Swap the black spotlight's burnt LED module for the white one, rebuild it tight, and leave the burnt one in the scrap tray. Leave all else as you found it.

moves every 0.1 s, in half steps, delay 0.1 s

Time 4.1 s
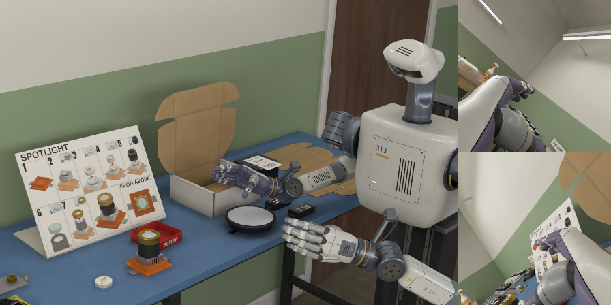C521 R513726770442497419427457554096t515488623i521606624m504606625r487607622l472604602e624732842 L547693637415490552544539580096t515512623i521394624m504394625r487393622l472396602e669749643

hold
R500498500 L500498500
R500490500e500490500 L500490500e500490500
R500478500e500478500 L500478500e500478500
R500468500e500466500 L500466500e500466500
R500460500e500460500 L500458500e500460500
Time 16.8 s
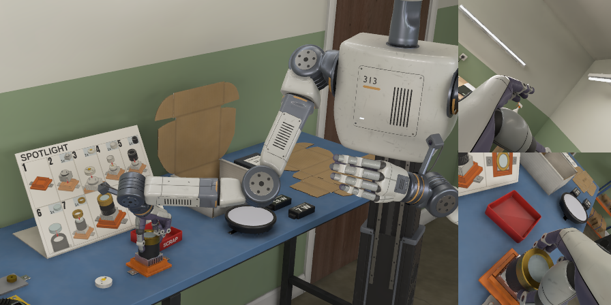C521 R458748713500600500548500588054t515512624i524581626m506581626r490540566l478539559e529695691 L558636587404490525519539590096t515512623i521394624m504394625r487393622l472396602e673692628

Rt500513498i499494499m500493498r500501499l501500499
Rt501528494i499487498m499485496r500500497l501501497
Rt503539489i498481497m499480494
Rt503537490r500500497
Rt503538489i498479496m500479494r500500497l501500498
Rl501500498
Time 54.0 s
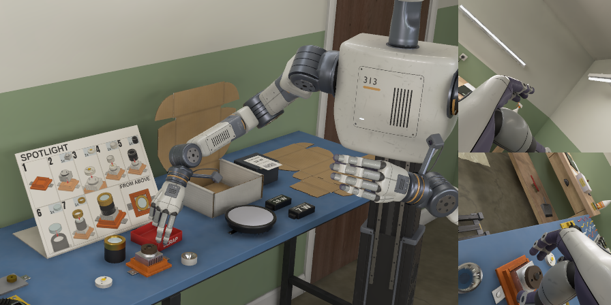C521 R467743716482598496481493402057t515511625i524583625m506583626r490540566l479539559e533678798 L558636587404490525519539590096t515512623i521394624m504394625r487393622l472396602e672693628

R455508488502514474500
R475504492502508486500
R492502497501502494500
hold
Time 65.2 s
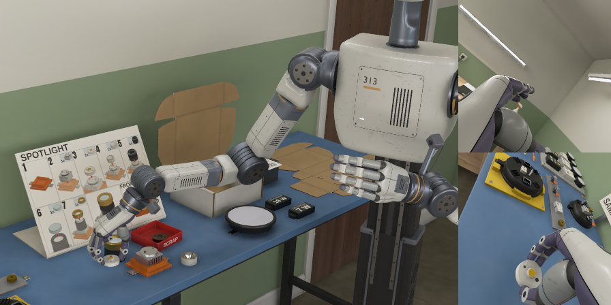C521 R435748693499600500412499453038t515518624i524571626m506570625r490542556l478541551e523703752 L558636587404490525519539590096t515512623i521394624m504394625r487393622l472396602e672693628

R529482526498418498500
R529484526498418498500
R530486528498420500500
R530490528498420500500
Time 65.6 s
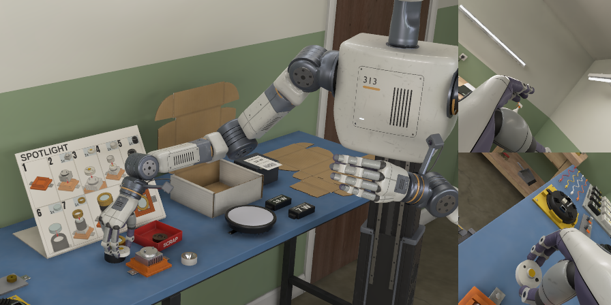C521 R441745698500600501451500413038t515518624i524571626m506570625r490542556l478541551e515692770 L558636587404490525519539590096t515512623i521394624m504394625r487393622l472396602e673693628

R528492528498418498500
R528494528498418498500
R529494526498418498500
R531496526498418500500
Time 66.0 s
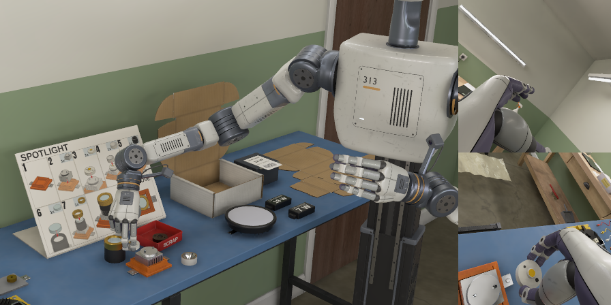C521 R447743704500600500505500400038t515518624i524571626m506570625r490542556l478541551e509684774 L558636587404490525519539590096t515512623i521394624m504394625r487393622l472396602e672693628

R529498526500420500500
R530500528500420498500
R527500526500424498500t500515498m501493498r499501500
R525502524500430498500
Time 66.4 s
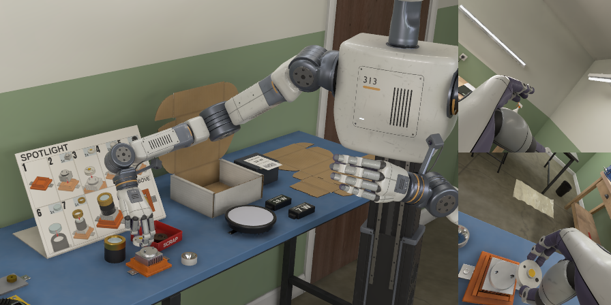C521 R453743708500600500552500414038t515518624i524571626m506570625r490542556l478541551e502679771 L558636587404490525519539590096t515512623i521394624m504394625r487393622l472396602e672693628

R521506521500438500500
R520508517500448500500
R514514514500464498500
R507520507500480498500
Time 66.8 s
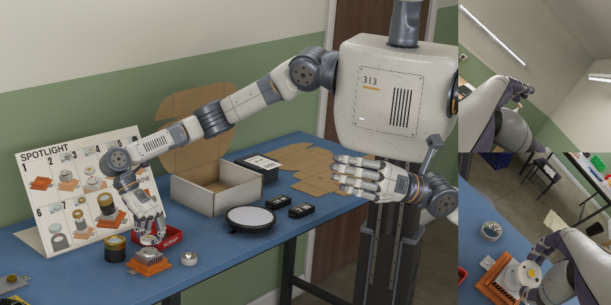C521 R458744713501600499585499447038t514518625i524570626m507570625r489543556l478541551e498677768 L558636587404490525519539590096t515512623i521394624m504394625r487393622l472396602e672693628

R504522503
R502512500500498500500
R500504500
hold
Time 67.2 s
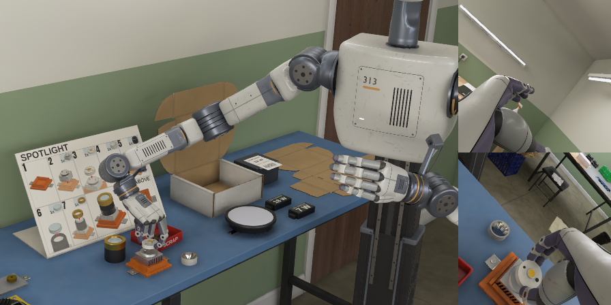C521 R458747714501600499588499452038t514518625i524570626m507570625r489543556l478541551e498678766 L558636587404490525519539590096t515512623i521394624m504394625r487393622l472396602e672693628

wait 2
R500502502502502500500
R501504504
R501508504t502515497i499492498m499493498
R500508500
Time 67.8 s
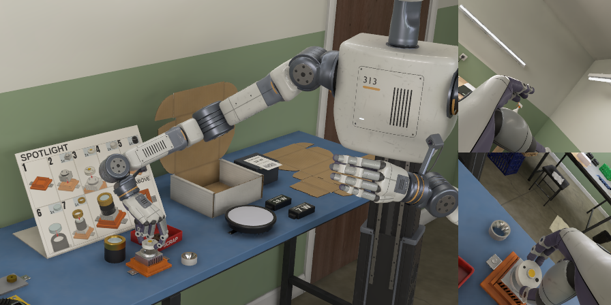C521 R458748714501600500588499452038t514518625i524570626m507570625r489543556l478541551e498678766 L558636587404490525519539590096t515512623i521394624m504394625r487393622l472396602e672693628

R500508500
R500508500
R500510500
R500508498
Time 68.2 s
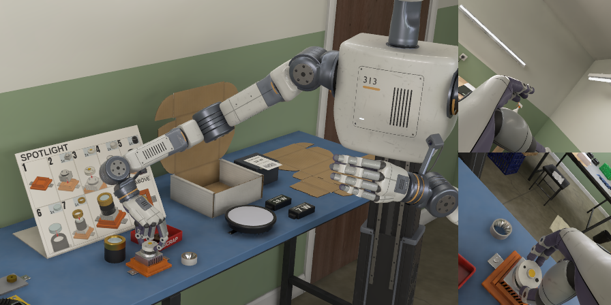C521 R458749714501600500587499452037t515518624i524570625m506570625r489543556l478541551e498678765 L558636587404490525519539590096t515512623i521394624m504394625r487393622l472396602e672693628

R500500500
hold
hold
hold
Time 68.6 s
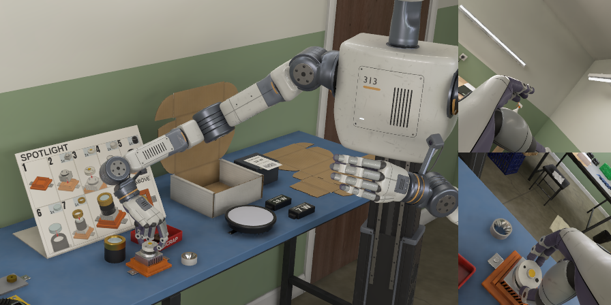C521 R458749714501600500588499452038t515518624i524570625m506570625r489543556l478541551e498678765 L558636587404490525519539590096t515512623i521394624m504394625r487393622l472396602e672693628

hold
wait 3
R496498497500496498500
R497500495
R497504495
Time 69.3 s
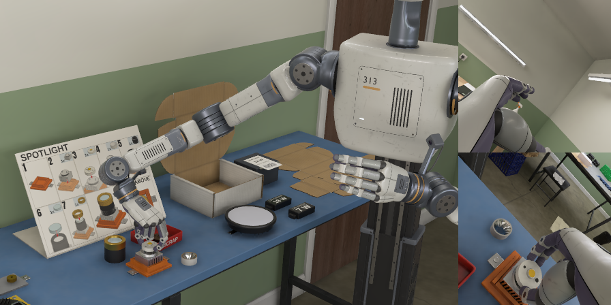C521 R458749714502600500588499453038t515518624i524570625m506570625r489543556l478541551e498678764 L558636587404490525519539590096t515512623i521394624m504394625r487393622l472396602e672693628

R500508498
R500510500
R500510502
R500510502
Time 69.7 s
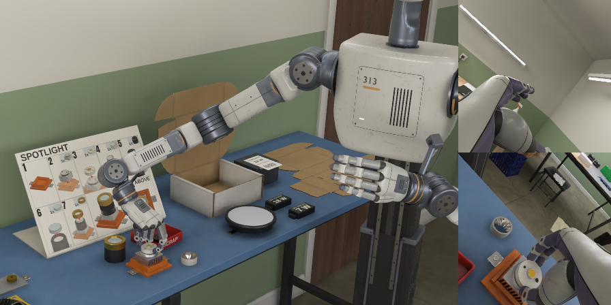C521 R458751714502600500588498453038t515518624i524570625m506570625r489543556l478541551e497679763 L558636587404490525519539590096t515512623i521394624m504394625r487393622l472396602e672693628

R500506500
R500506500
R500500500
hold
hold
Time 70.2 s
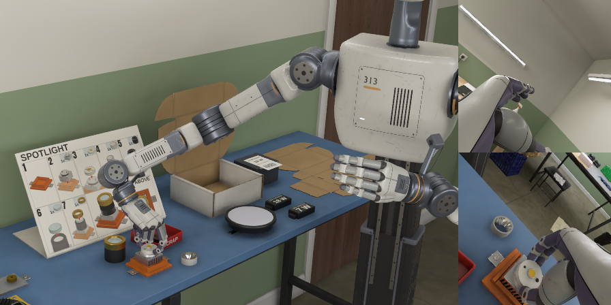C521 R458751714502600500588499453037t515518624i524570625m506570625r489543556l478541551e497679762 L558636587404490525519539590096t515512623i521394624m504394625r487393622l472396602e672693628

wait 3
Rt501508499i499496499m500497499
Rt500499500i500499500m500499500
Rt500498500i500502500m500502500
Rt500496500i500504500m500504500
Rt500492500i500513500m500513500r500499502l500499501
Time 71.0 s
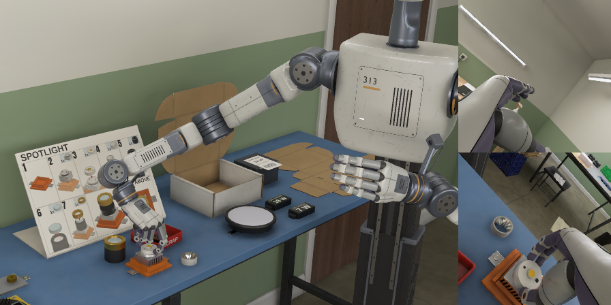C521 R458751714502600501588498453040t515515624i524571625m506571625r489543556l478541551e497679763 L558636587404490525519539590096t515512623i521394624m504394625r487393622l472396602e672693628

Rr500499504l501497503
Rt500497500i500508500m500508500l501498505
Ri500502500r500499506
R500488500500500502500t500502500
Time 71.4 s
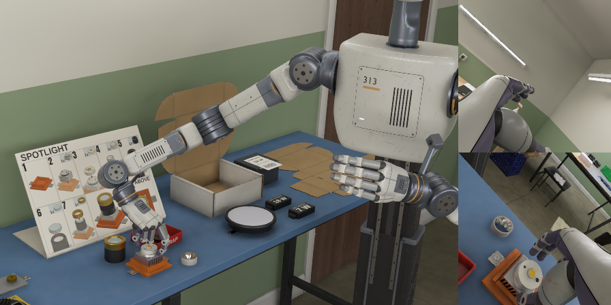C521 R458751714502600501588498453059t514509624i524583625m506583625r490542559l478539554e497679763 L558636587404490525519539590096t515512623i521394624m504394625r487393622l472396602e672693628

R502466502499502504500r500499504l500501503
R512458504496512514500r500499503l500500504e524492558
R527472508492526527500r500500502l500500503e563512583
R543488512489538535500e596526598
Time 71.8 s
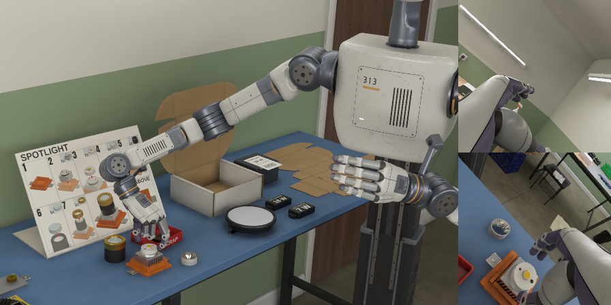C521 R458746714498600500587502451058t515510624i524583625m506583625r490540565l478539558e499678768 L558636587404490525519539590096t515512623i521394624m504394625r487393622l472396602e672693628

R556496520486556530500r500500501e620532595
R566500521483568518500e640536582
R569508524483572508500
R568516521484570500500l501500500
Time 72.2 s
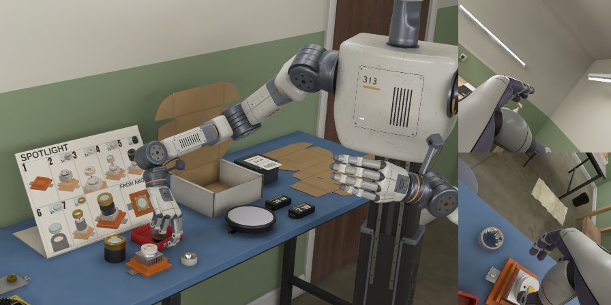C521 R468745717478597496563511423058t515511624i524583625m506583625r490540566l478539559e522684787 L558636587404490525519540590096t515512623i521394624m504394625r487393622l472396602e673692628

R564526519484562500500
R558532516488550502500
R549534513491532505500
R535532509495516503500
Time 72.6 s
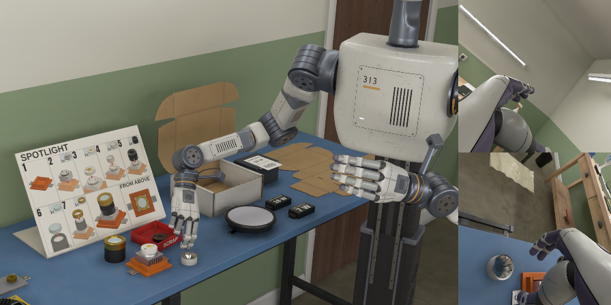C521 R481749721475597496524502403058t515511624i524583625m506583625r490540566l479539559e549690792 L558636587404490525519539590096t515512623i521394624m504394625r487393622l472396602e673692628

R518522504498506502500
R506512501
hold
R500500500500500500500
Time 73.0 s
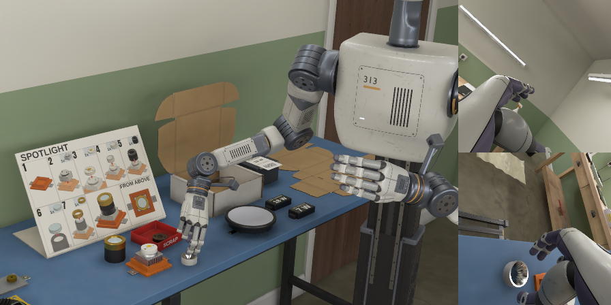C521 R485754722473596496516500401058t515511624i524583625m506583625r490540566l479539559e557691792 L558636587404490525519539590096t515512623i521394624m504394625r487393622l472396602e673692628

hold
R500510500
R500530498
R500542498
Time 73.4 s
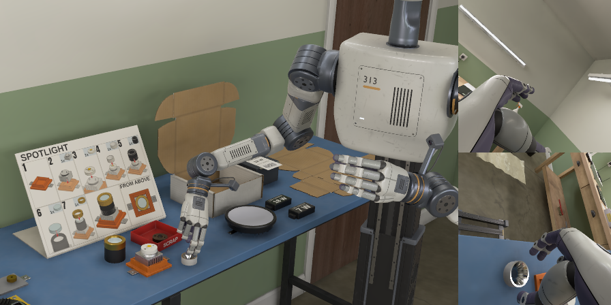C521 R485754722473596496516500401058t515511624i524583625m506583625r490540566l479539559e557691792 L558636587404490525519539590096t515512623i521394624m504394625r487393622l472396602e673692628

R500540498
R498528500
R500514500
hold
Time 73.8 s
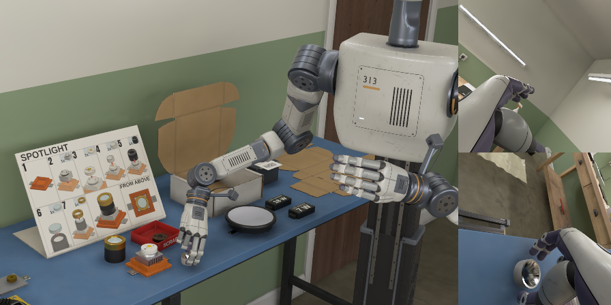C521 R485762722473596496516500401058t515511624i524583625m506583625r490540566l479539559e557693789 L558636587404490525519539590096t515512623i521394624m504394625r487393622l472396602e673692628

hold
Rt500505500i500495500m500495500
hold
Rt500505500i500495500m500495500
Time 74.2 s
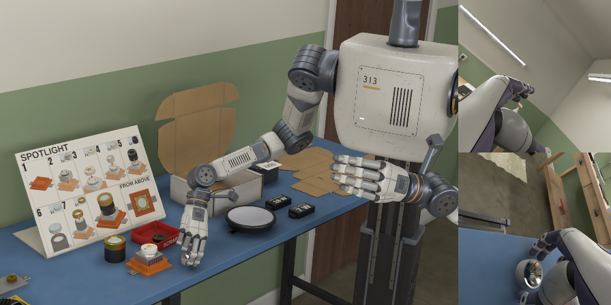C521 R485762722473596496516500401053t515512624i524581626m506581625r490540566l479539559e557693789 L558636587404490525519539590096t515512623i521394624m504394625r487393622l472396602e673692628

Rt500504500i500495500m500495500
Rt500504500i500495500m500495500
Rt500504500i500495500m500495500
Rt500504500i500494500m500495500
